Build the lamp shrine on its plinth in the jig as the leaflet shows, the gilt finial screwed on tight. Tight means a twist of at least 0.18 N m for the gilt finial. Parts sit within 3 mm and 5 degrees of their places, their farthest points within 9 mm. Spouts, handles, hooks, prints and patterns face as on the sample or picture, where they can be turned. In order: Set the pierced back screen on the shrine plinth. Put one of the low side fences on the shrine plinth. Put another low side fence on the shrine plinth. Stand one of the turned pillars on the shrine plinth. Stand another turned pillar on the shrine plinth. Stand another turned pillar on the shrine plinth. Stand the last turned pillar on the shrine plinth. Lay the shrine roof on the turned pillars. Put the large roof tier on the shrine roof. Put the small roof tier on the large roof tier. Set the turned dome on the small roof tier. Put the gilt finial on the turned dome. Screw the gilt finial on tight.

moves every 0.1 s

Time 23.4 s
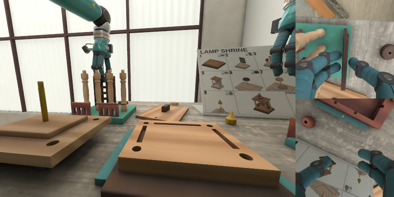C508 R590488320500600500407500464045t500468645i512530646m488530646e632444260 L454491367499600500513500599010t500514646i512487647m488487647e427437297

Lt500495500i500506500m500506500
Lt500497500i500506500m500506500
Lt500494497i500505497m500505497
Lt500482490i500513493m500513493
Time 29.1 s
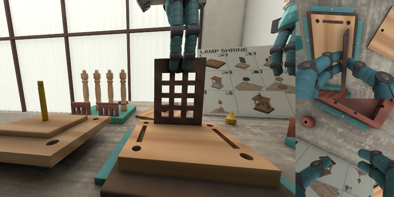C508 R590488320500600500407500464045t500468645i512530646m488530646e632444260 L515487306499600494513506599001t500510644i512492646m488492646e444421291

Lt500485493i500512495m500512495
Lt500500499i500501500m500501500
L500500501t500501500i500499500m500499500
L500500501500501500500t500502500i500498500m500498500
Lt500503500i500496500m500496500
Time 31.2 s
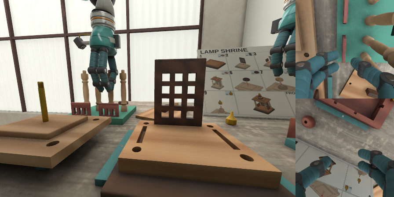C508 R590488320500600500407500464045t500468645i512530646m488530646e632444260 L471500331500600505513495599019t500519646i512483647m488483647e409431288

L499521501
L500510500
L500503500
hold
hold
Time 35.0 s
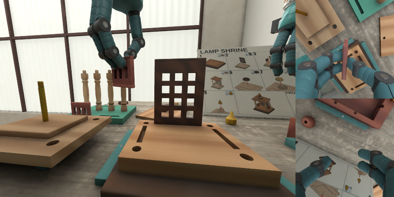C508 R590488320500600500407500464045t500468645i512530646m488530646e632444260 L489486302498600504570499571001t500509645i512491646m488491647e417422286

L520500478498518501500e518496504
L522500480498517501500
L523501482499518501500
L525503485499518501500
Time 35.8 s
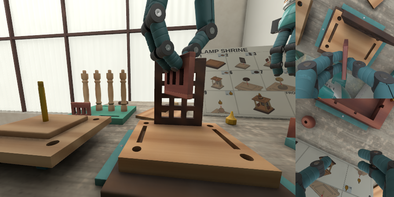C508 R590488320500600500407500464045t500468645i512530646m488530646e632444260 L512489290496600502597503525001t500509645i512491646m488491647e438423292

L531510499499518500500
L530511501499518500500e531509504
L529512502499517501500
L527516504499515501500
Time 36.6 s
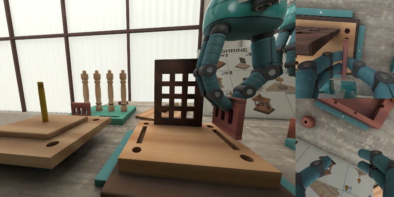C508 R590488320500600500407500464045t500468645i512530646m488530646e632444260 L530503292495600501599505488001t500509645i512491646m488491647e459434296

hold
L500500500
hold
hold
L500503500
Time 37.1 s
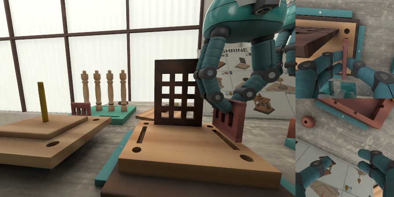C508 R590488320500600500407500464045t500468645i512530646m488530646e632444260 L530503292496600501599504488001t500509645i512491646m488491647e459435296

L500507501
L500509500500501501500
L500508500
hold
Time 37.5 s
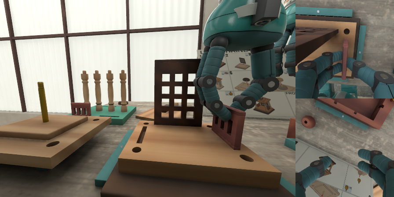C508 R590488320500600500407500464045t500468645i512530646m488530646e632444260 L530506292495600501599505487001t500509645i512491646m488491647e460436296

hold
hold
L500506502
L499509502
L500509501
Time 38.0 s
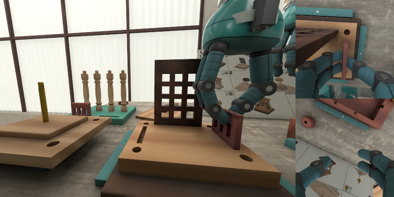C508 R590488320500600500407500464045t500468645i512530646m488530646e632444260 L530508292495600501599505487001t500509645i512491646m488491647e459437297

L500507501
L500508501t500473483m500525486
L500510501
L500510501500500500500
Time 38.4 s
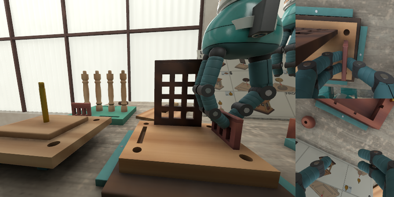C508 R590488320500600500407500464045t500468645i512530646m488530646e633444260 L530509293495600501599505487001t500509644i512491646m488491646e460438297

L499509501t500472483m500524488
L499505501
L500501501
L500500501
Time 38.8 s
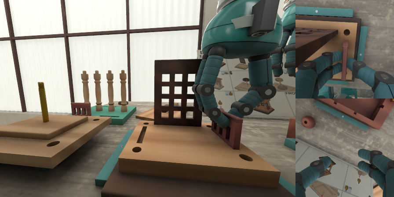C508 R590488320500600500407500464045t500468645i512530646m488530646e632444260 L530509292495600501599505487001t500509644i512491646m488491646e459438297

hold
hold
L500500500
hold
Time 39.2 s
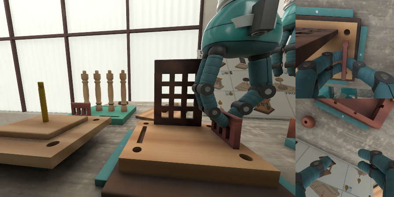C508 R590488320500600500407500464045t500468645i512530646m488530646e632444260 L530509292495600501599505487001t500509644i512491646m488491647e459437297

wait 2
Lt500483491i500515493m500516493
Lt500497499i500503499m500503499
L500500501500499500500t500501500i500499500m500499500
Lt500502500i500498500m500498500
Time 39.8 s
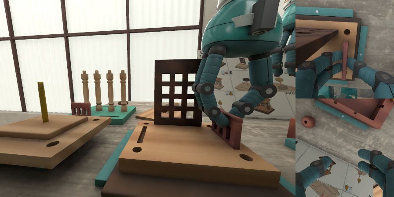C508 R590488320500600500407500464045t500468645i512530646m488530646e632444260 L530508292495600501599505488004t500511645i512490647m488490647e459437297

Lt500503500i500497500m500497500
L500498500t500505500i500494500m500493500
L498486500500499500500t500507500i500494500
L494474500500497500500t500504501
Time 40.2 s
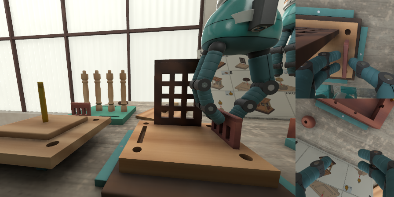C508 R590488320500600500407500464045t500468645i512530646m488530646e632444260 L530506293495600501599505489015t500516645i512485647m488484647e459436296

L481471500501491500500
L468472500501485499500
L461478501501482499500
L460486501501482500500
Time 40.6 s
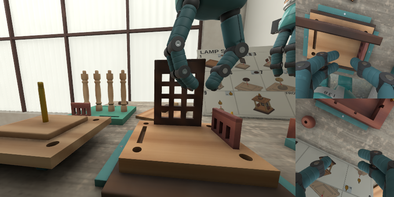C508 R590488320500600500407500464045t500468645i512530646m488530646e632444260 L520495293496600502600504505018t500518646i512483647m488482647e445429295

L461490502501482500500
L461492503501482499500e460490491
L461493505500482499500e460492489
L461495507500482500500e462495488
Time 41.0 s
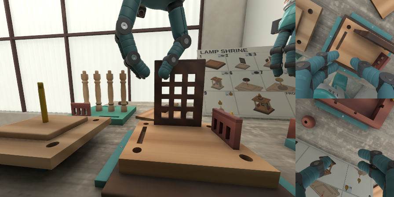C508 R590488320500600500407500464045t500468645i512530646m488530646e632444260 L500490294497600502593502536018t500518646i512483647m488482647e428425291

L462497510501482500500
L463498512501482499500
L463501515501482499500
L464502518501482500500
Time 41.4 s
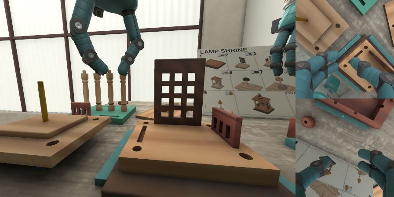C508 R590488320500600500407500464045t500468645i512530646m488530646e632444260 L485489299498600503582500557018t500518646i512483647m488482647e411425286

L467503521500482500500
L468505524500481499500
L469506526501481499500
L471506527501482499500e484504491
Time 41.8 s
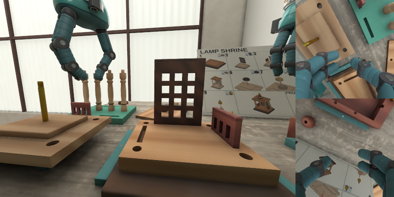C508 R590488320500600500407500464045t500468645i512530646m488530646e632444260 L469491310498600503560499580018t500518646i512483647m488482647e400428282

L473507528501482499500
L474507529501482499500
L474509530501482499500
L474510531501482499500
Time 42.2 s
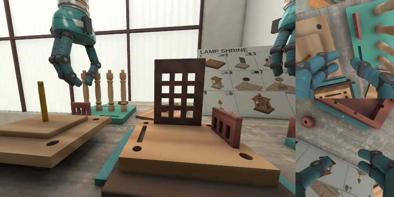C508 R590488320500600500407500464045t500468645i512530646m488530646e632444260 L457495323499600504535497593018t500518646i512483647m488482647e395431280

L477513529501483499500
L480516525501485499500
L486517516501491500500
L493516508501496500500
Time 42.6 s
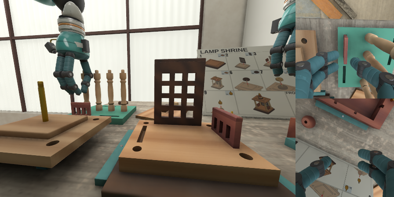C508 R590488320500600500407500464045t500468645i512530646m488530646e632444260 L448502333500600504515496599018t500518646i512483647m488482647e394436281

L498509503
L500503500500499500500
hold
hold
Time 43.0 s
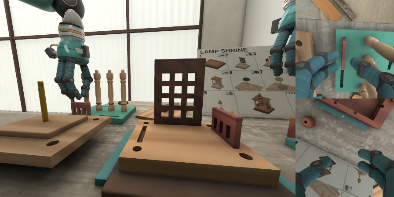C508 R590488320500600500407500464045t500468645i512530646m488530646e632444260 L448504334500600504513496599018t500518646i512483647m488482647e393437281

L501509500
L501518499e501504503
L500520499e500504502
L500515500
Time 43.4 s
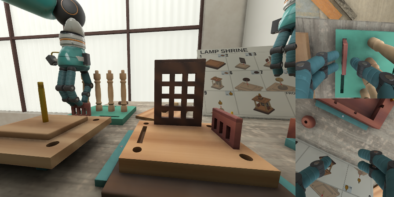C508 R590488320500600500407500464045t500468645i512530646m488530646e632444260 L448510334500600505513495599018t500518646i512483647m488482647e393439282

L500509500
hold
hold
hold
Lt500494500i500505500m500506500
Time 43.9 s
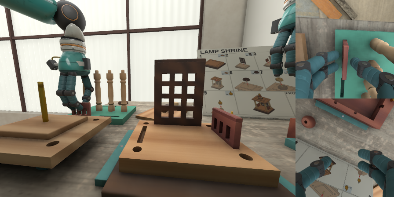C508 R590488320500600500407500464045t500468645i512530646m488530646e632444260 L448512334500600504513496599018t500518646i512483647m488482647e393440282

hold
Lt500494500i500506500m500506500
Lt500494500i500506500m500507500
Lt500494500i500506500m500506500
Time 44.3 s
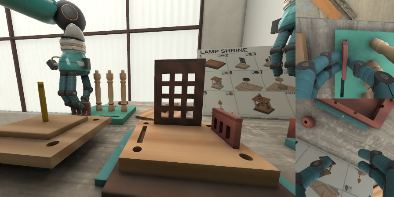C508 R590488320500600500407500464045t500468645i512530646m488530646e632444260 L448512334500600505513496599005t500511646i512489647m488489648e393440282

Lt500498499i500501499m500502499
Lt500487494i500509496m500510495
Lt500477486i500518491m500519490
Lt500470480i500524487m500525486
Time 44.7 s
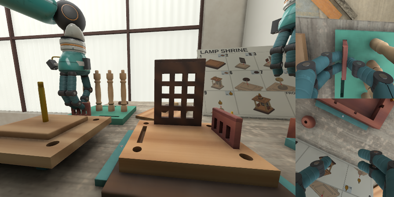C508 R590488320500600500407500464045t500468645i512530646m488530646e632444260 L448512334500600504513496599001t500509645i512490647m488490647e393440282

Lt500471481
L500498500
L500496500t500472482i500524488
L500488501
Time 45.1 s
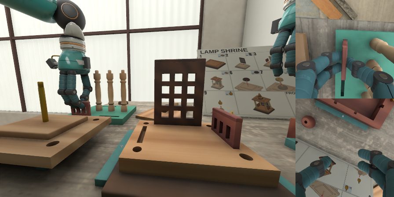C508 R590488320500600500407500464045t500468645i512530646m488530646e632444260 L448512333500600504513496599001t500508645i512490646m488490647e393439282

L501477500
L504468496500503500500
L509465489500510501500
L513471484500515502500
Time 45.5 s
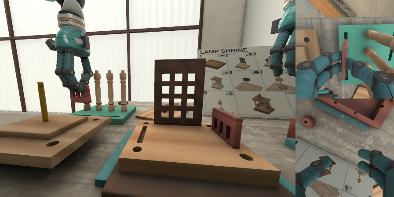C508 R590488320500600500407500464045t500468645i512530646m488530646e632444260 L451497331499600505523495597001t500508645i512490647m488490647e394435280

L515484481499517502500
L517494480499518501500
L517498480499519501500e504494500
L517499479499519501500
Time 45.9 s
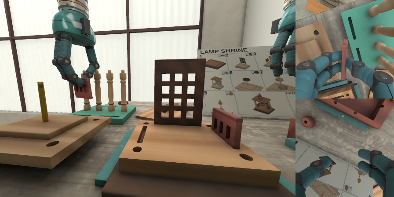C508 R590488320500600500407500464045t500468645i512530646m488530646e632444260 L458494322498600504549497587001t500508645i512490647m488490647e395432280

L518499479499519501500
L518500480499519501500
L518500480499518501500
L519501481499518501500
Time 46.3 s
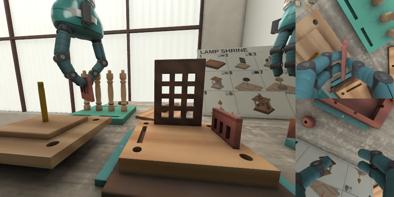C508 R590488320500600500407500464045t500468645i512530646m488530646e632444260 L466494313498600503572499570001t500508645i512490647m488490647e398431281

L520501482499519501500
L520501483498519501500
L520501484498519501500e515497508
L521502486499519501500e517496508
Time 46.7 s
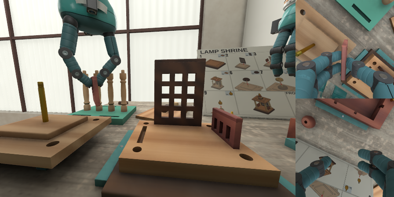C508 R590488320500600500407500464045t500468645i512530646m488530646e632444260 L475495305497600502589502546001t500508645i512490647m488490647e404430285

L523502487499518501500
L524502488499518501500
L525502490499519501500
L525503491499519500500
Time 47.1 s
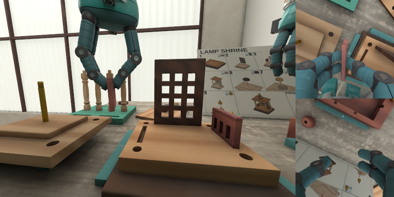C508 R590488320500600500407500464045t500468645i512530646m488530646e632444260 L486496300496600502598504519001t500508645i512490647m488490647e413429289

L525504492499518500500t500473483i500525486m500525486
L525507493499518501500
L523510493499517501500
L518512494499513500500
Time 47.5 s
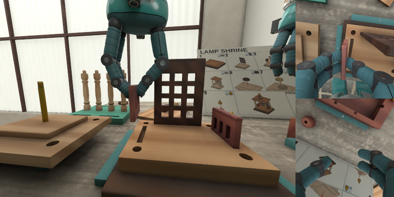C508 R590488320500600500407500464045t500468645i512530646m488530646e632444260 L496499297495600501600505493001t500508645i512490646m488490647e424432294

L511515497499507500500e512504505
L505513499500503500500e506503503
hold
hold
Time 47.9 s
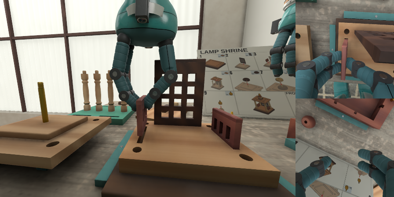C508 R590488320500600500407500464045t500468645i512530646m488530646e632444260 L498503296495600501599505488001t500508645i512490646m488490647e427434296

hold
L499503499500501500500
L499507499
L500507500
L500505500
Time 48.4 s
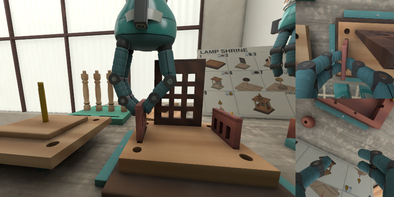C508 R590488320500600500407500464045t500468645i512530646m488530646e632444260 L498505296495600501599505487001t500508645i512490646m488490647e427435296

L500505500
L500505500
L500504500
hold
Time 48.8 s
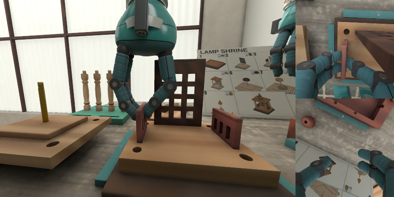C508 R590488320500600500407500464045t500468645i512530646m488530646e632444260 L498507296495600502599505487001t500508645i512490646m488490647e427436297

hold
hold
L500503500
L500506500
L501508500
